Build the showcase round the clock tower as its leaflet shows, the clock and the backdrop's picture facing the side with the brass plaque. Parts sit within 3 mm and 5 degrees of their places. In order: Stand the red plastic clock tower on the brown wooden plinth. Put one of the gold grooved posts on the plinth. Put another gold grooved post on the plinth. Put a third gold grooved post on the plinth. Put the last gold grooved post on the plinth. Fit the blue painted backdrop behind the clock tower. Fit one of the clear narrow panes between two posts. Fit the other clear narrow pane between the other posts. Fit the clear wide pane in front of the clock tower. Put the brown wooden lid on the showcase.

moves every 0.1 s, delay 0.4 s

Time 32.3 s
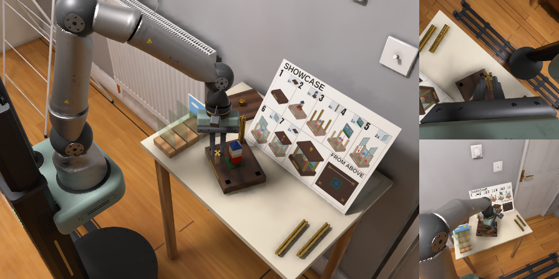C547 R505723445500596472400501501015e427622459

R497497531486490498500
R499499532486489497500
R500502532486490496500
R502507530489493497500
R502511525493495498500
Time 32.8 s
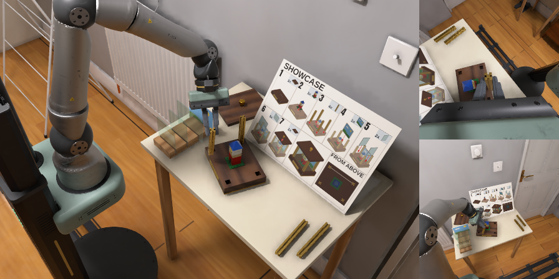C547 R502720462511584447402501481015e424622465

R502512515
R500510505
R500505500
hold
hold
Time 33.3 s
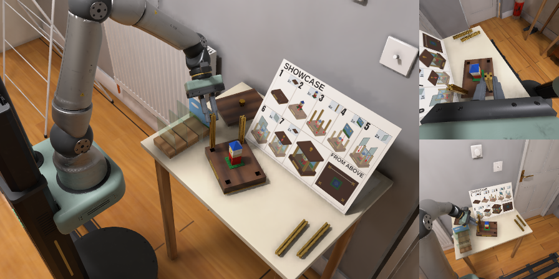C547 R502723477523571433406500467015e429625476

R500500500
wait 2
R500503500
R501507499
R501507499e501503507
R500506500e500502506
R499505501
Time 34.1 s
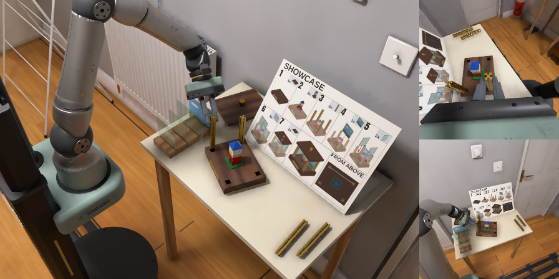C547 R503725478523571434406500467015e431626478

R500505500
R500504500
hold
hold
hold
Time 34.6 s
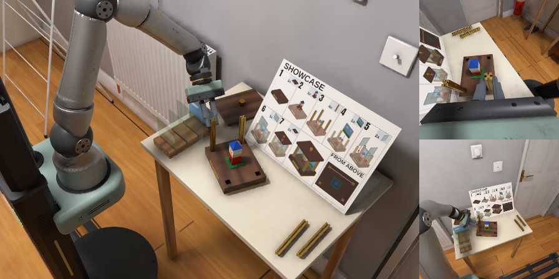C547 R503729478523571434406500467015e432627480

R500504500
R500508500
R500510500
R500509500
R500506500
hold
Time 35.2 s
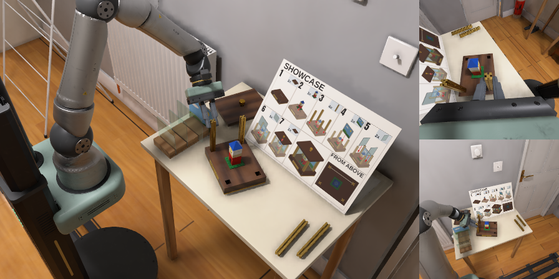C547 R503730478523571434406500467015e433628481

hold
R500501500500500500520
hold
hold
hold
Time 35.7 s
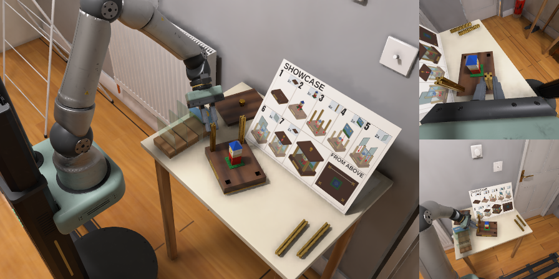C547 R503734478523571433406501467015e434629483

R500499500
hold
hold
hold
R498488505
R497474509501501500500
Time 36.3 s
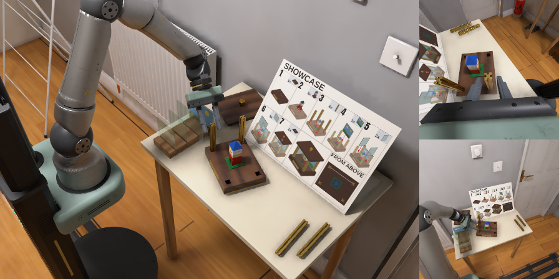C547 R503734478523571433406500467035e434629483

R497464509506504502500
R499460505511507504500
R504463493513509504500
R510471482514511504500
R515482473515511503500
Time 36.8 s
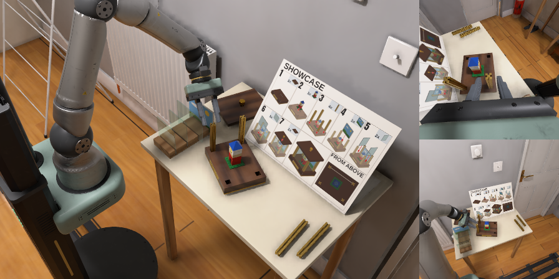C547 R502726480522572435405501469035e432627481

R517491468515510502500
R518498465515510502500
R518502465515511502500
R518505466515511501500
R518507466515510500500
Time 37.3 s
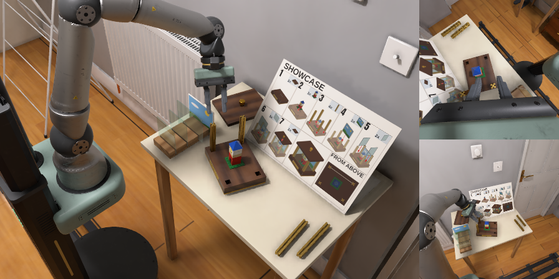C547 R506711472507588453401501487035e426623468

R519509466516510499500
R519511467516510498500
R519512467515510498500
R518512467514510497500
R519513467515511496500
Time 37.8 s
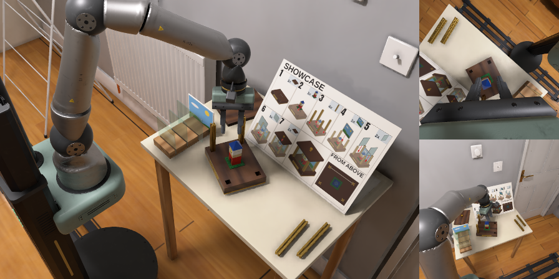C547 R516713453498598480400500507035e431623462

R519514468515511496500
R519515468515510496500
R519516468514510495500
R519516468514510494500
R519517469514510494500
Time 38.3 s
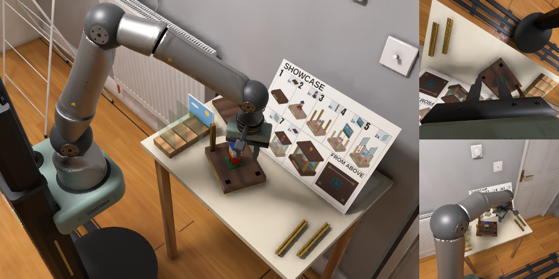C547 R526720435503600510404500527035e443627454

R519518468514510494500
R519518469514511493500
R519519470513511492500
R519520470513510491500
R519523471513510491500
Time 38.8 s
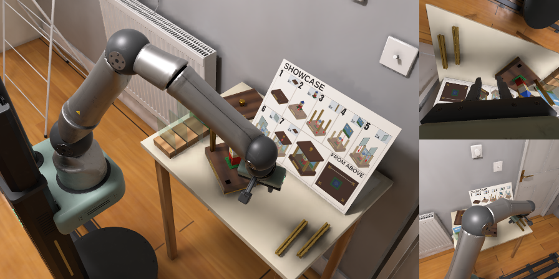C547 R537729417517593534410500545035e455635441

R517524472512510491500
R514525476509508493500
R511525481506506495500
R507520490503503497500
R503513496e505509497
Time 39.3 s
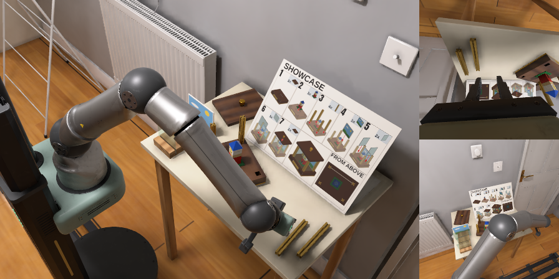C547 R547740400538578550421499561035e464647422

Re503503501
R500502500
hold
hold
hold
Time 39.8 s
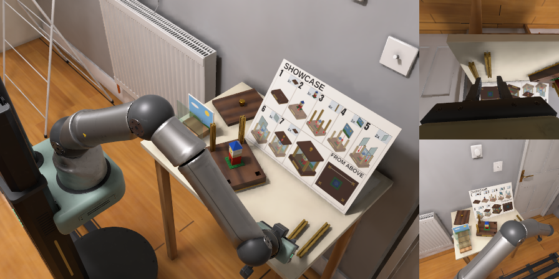C547 R551750393547571553425500567035e468657412

R499510500500502499500
R499520500
R499524500500501500500
R499522499
R499517500
R500510500
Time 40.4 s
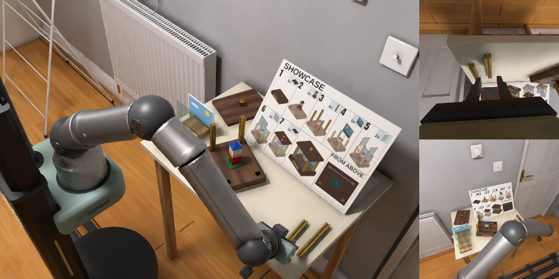C547 R551752393548571552426500568035e468658412

R500505500
hold
hold
R500500500500500500466
hold
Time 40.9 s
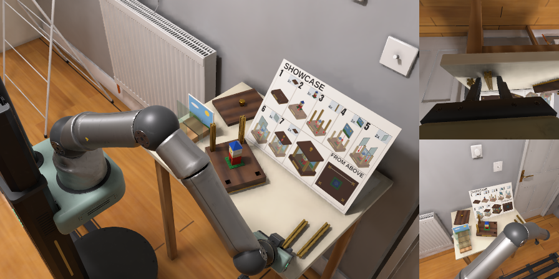C547 R551762393548571552427500568035e471663409

hold
hold
hold
hold
R499488501498501502500
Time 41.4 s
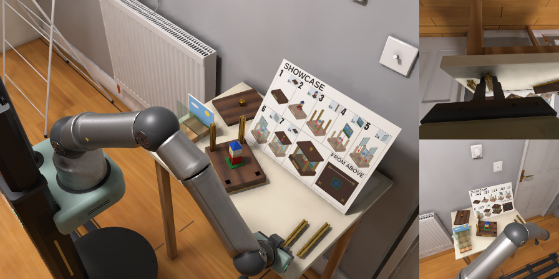C547 R551763393548571552427500568015e471663409

R498476502496502504500
R496472505493503507500
R494475507490505510500
R492476510488505512500
R490477512488505513500
R489480514488505513500
R489481515488505513500
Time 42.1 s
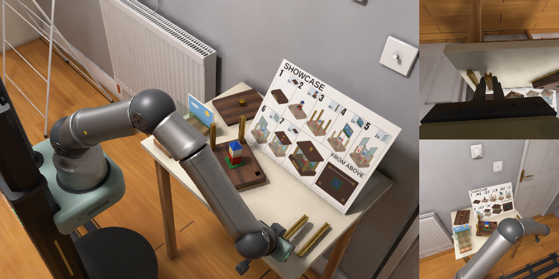C547 R549753394544578544430500571015e469656415

R488482516489505514500e497489540
R487482518489505514500
R486484519489505514500
R486484519490506515500
R486485520490506515500
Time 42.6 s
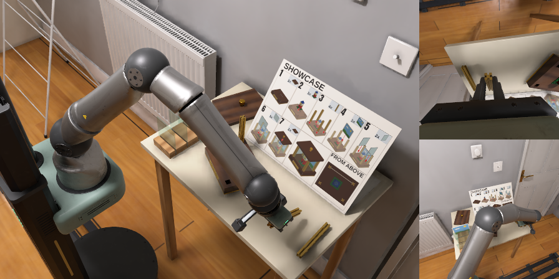C547 R544742401526594521437500578015e465644436

R485486521490505515500
R484487521490505515500
R485487522491505516500
R485488522491505516500
R484489522491505516500
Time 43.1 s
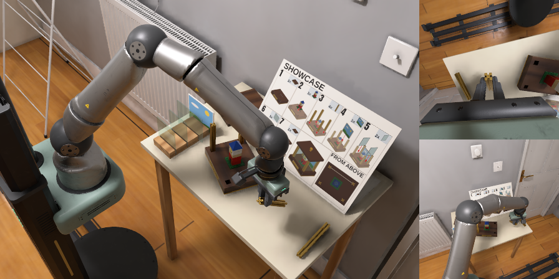C547 R536733412501600500446500584015e464640454

R483489524492505516500
R484489524492506516500
R484490525493506516500
R484492525493505516500
R483493525493505516500e508515519
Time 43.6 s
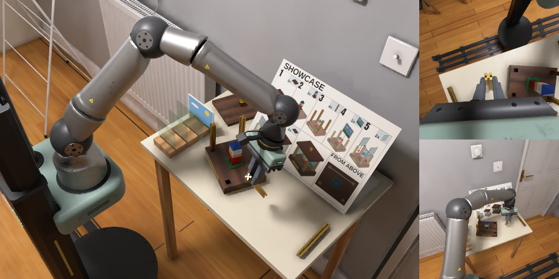C547 R527726424472595485454500589015e465643467

R483496525494505516500
R486503523495504513500
R489509519497503509500
R493511512499502505500
R497509504
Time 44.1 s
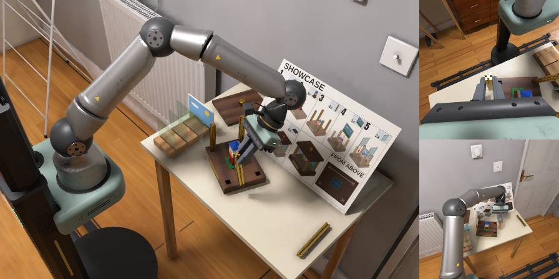C547 R518721438443579477464501593015e468649477

hold
R500501500500500500500
hold
hold
hold
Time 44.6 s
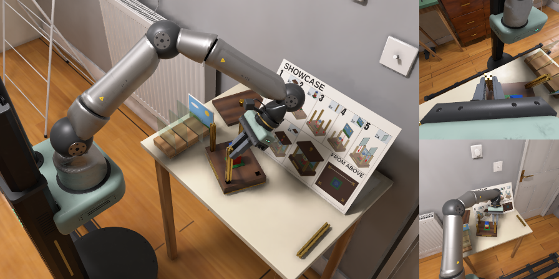C547 R514725445434571477467500594015e471654482

R500504500
R500507500
R500507499
R500506499
R500506500
R500506501
hold
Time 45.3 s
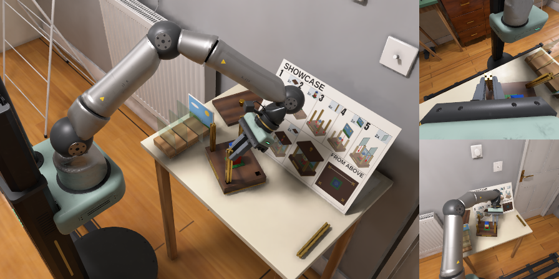C547 R514727445433571477467500594015e471654482

R500501500
hold
hold
R500504500
R500508500
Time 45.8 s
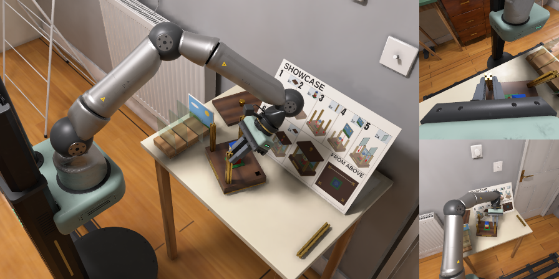C547 R514730445434571477467500594015e472655482

R500510500
R500509500
R500505500
hold
R500502500
hold
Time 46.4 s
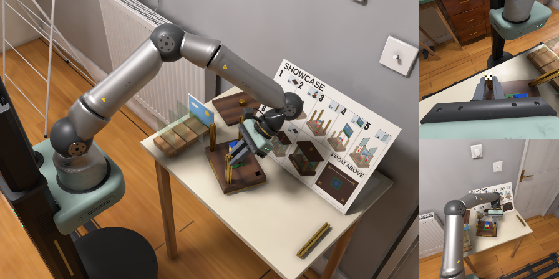C547 R514733445434571477467500594015e473657482

R500502500500500500520
R500501500
hold
R500499500
hold
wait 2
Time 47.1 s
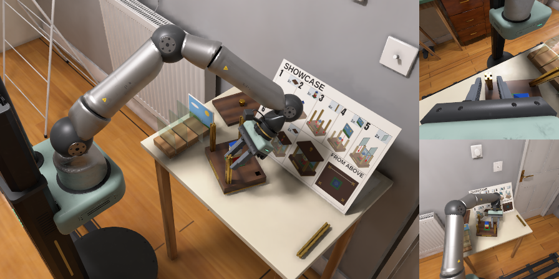C547 R514734445433571477467500594035e474657483

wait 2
R505488501500500499500
R511475503501499498500
R516468502503497493500
R520467500505496487500
R523469496506495484500e487481491
R525473491507495484500e490485489
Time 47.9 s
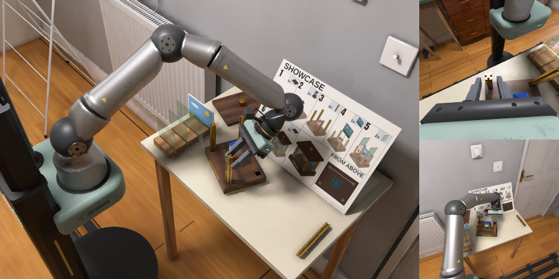C547 R515732445434571477467500594035e473657482

R527479486508495484500
R528484479508495484500
R528492475508495484500
R527499473508495484500
R526504471508495484500
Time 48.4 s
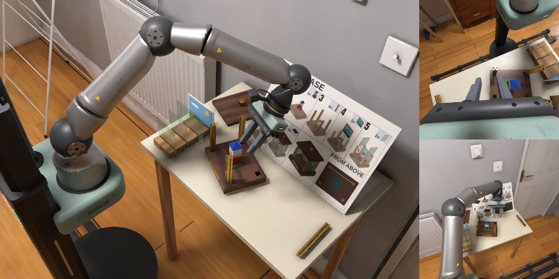C547 R527715444454586480460500592035e468648477

R524509471509495485500
R522513472509495485500
R521515472509495484500
R519518472510495484500
R518519472510495485500
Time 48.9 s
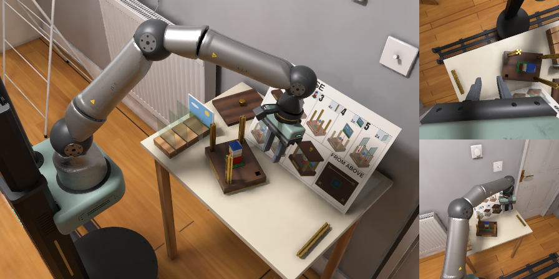C547 R541711430483598491452500587035e467644465

R517521474510495486500
R516522475511495485500e506507472
R515523475511495485500
R514525477511495486500
R513526478512495487500
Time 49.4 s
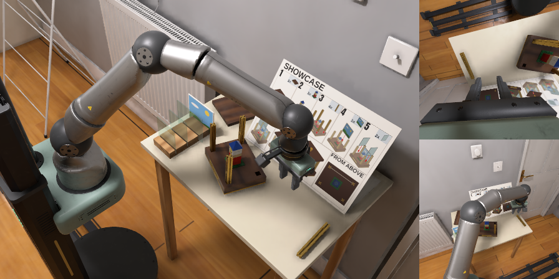C547 R553719414512599508443500582035e468644451

R512527479512495486500
R511528481513495486500
R510529483512495487500
R508529486510496490500
R505527490508497493500
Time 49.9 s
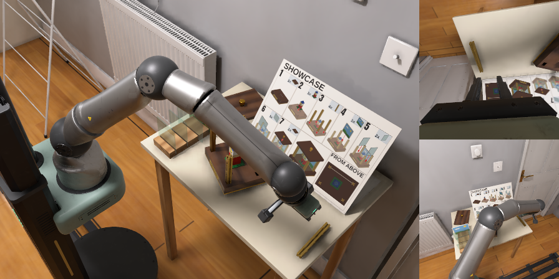C547 R561732400535589530436500576035e471650433

R502521494505498496500
R501513498
R500506501
hold
hold
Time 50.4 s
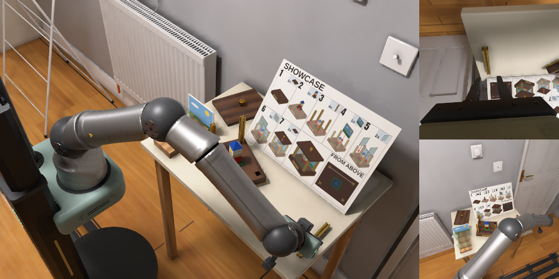C547 R566747392549572549429500571035e475664414

hold
hold
R500511500500501499500
R500521499500502499500
R500525499
R499523500
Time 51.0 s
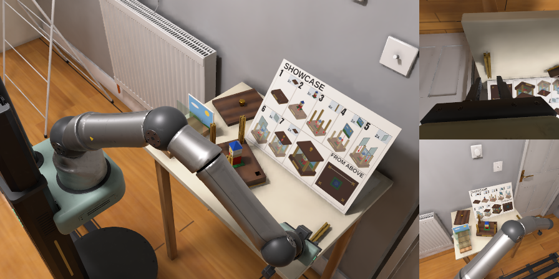C547 R566750391549571550429499570035e475666413

R499517500
R500510500
R500504500
hold
hold
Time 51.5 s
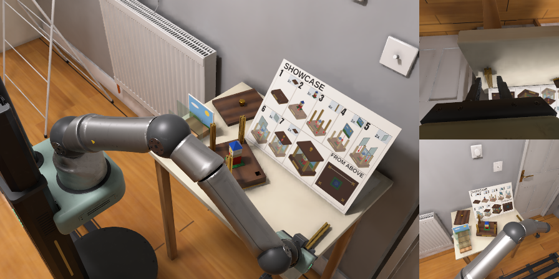C547 R565761391551570550430500572035e477670411

R500500500500500500466
hold
hold
hold
hold
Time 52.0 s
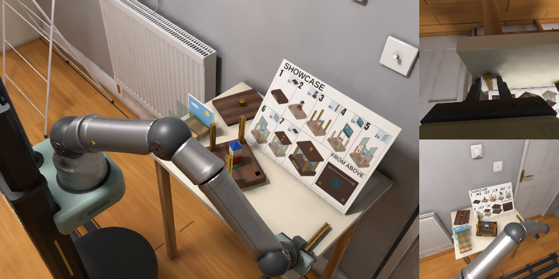C547 R565763391551570550430500572035e477672410

hold
R499488502498499501500
R498476504496497503500
R496472507493493506500
R493476509491491509500
R492477513489490510500
R491479515488489509500e503487528
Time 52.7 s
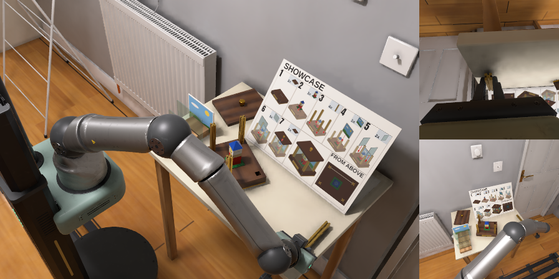C547 R565759391549572549429501571015e477670411

R490482516488489508500
R490483517488489508500
R490483518487489508500
R490484519487490507500
R489485519487490506500
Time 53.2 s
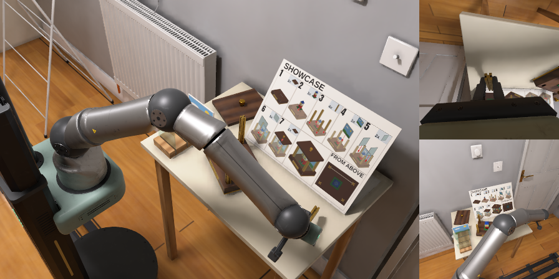C547 R561747398528587540418501557015e477662423

R489486519486489506500
R490487520486489506500
R490487520486489505500
R490488520486489504500
R490488520486490504500
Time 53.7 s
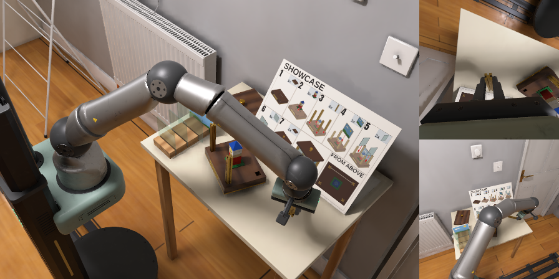C547 R555738408510597521408501539015e476654438

R491488521485490503500
R491488520485489502500
R491489521485489502500
R491490521485490502500e485492532
R491490522485490501500e483492531
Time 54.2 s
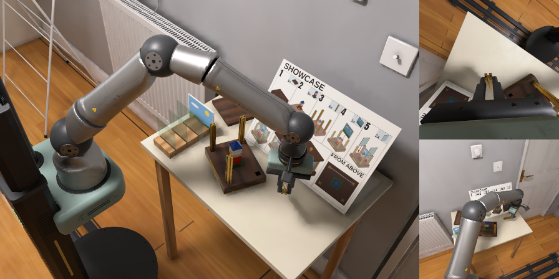C547 R550731419499600495402500519015e471647454

R491491522486489500500e481492528
R492491521486489499500
R492491522485490499500
R492492523485490498500
R492493524485489497500
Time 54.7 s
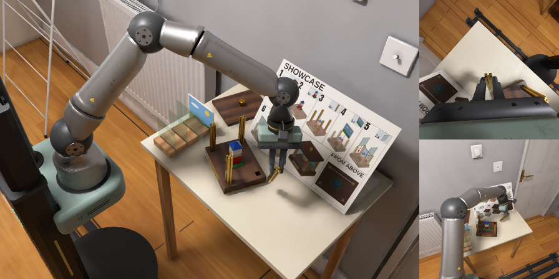C547 R545725431501594467400500499015e463642471

R492495524485489497500
R493498524486490497500
R493503522489492497500
R493508520492495498500
R496511512496497499500
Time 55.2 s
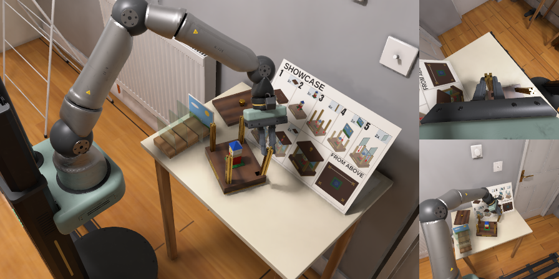C547 R541721443513581443402501478015e451638485

R499510505
R499506500
hold
hold
hold
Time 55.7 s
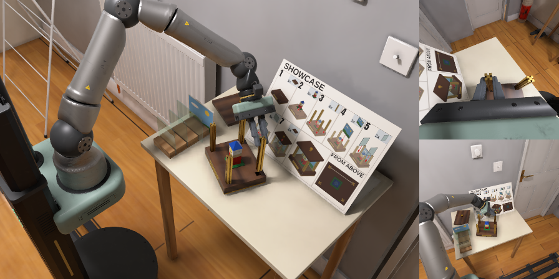C547 R538724453523571433406500467015e444640497

hold
R500503500
R500506499
R500507499
R500506500500501500500
R500506500
R500505500
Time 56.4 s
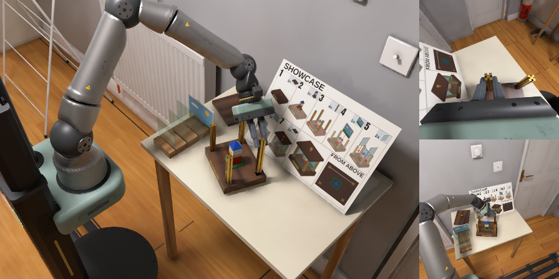C547 R538726453523571434406500467015e445641497

R499504500
hold
R500500500
hold
R500500500
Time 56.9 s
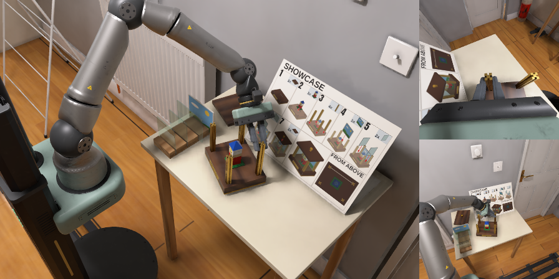C547 R538729453523571433405500468015e446642498

R500504500
R500508500
R500510500
R499509500
R500505500
R500502500
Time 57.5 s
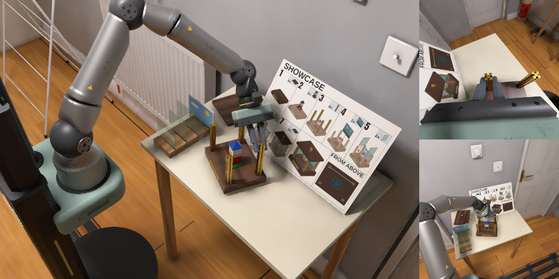C547 R538731453523571433405500468015e447643499

hold
hold
R500501500500500500520
hold
R500500500
hold
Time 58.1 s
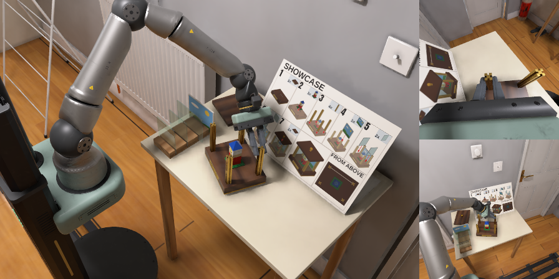C547 R538734453523571433405500468015e448644500

hold
hold
R498488505e493496500
R495476511501499501500e486488495
R490468520506496503500e479477482
R485466528511494505497
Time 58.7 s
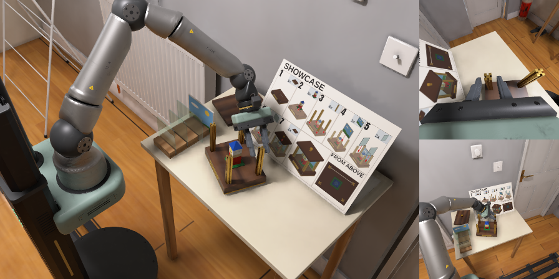C547 R538734453523571433405500468035e448644500

R478470534514493506500
R474477539514493507500
R470485542514493507500
R467492543514493508496
R465499543514492508500
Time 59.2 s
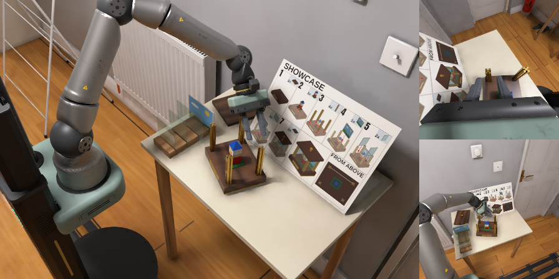C547 R534721461524577441407500463032e439635493

R465505544514492508500
R464510543514493509500
R464515541513493510500
R464520539513492510500
R466524537512492510500
